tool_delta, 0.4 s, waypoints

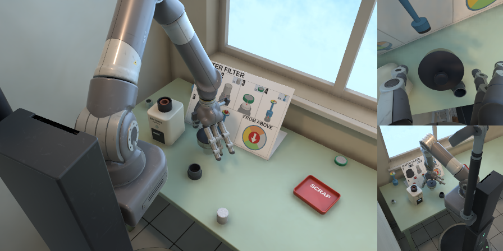R 41 909 921, 0 100 0, 50 0 -86, 152, tips 0 -91 176, 30 123 158, 0 91 178, -30 123 158. Base. Camera 993, -2 68 74, 100 4 0

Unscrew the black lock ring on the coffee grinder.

R500500450500500500482t500512499i500502498m500485500r500502498 B500500500
